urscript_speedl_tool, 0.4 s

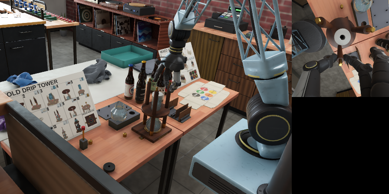R 169 513 1117, 0 100 3, -40 -3 92, 13, tips 0 -20 175, 30 97 176, 0 16 178, -30 95 176. Base. Camera 772, 5 46 89, 99 -10 0

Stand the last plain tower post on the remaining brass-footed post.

speedl(in_tool([-0.001, -0.001, -0.001, 0.00, 0.00, 0.00]), a=5)
rq_move(229)
set_thumb([0.000, -0.039, 0.012])
set_index([0.000, 0.000, 0.000])
set_middle([0.000, 0.059, 0.026])
set_ring([0.000, 0.000, 0.000])
set_base([0.000, 0.000, 0.000])
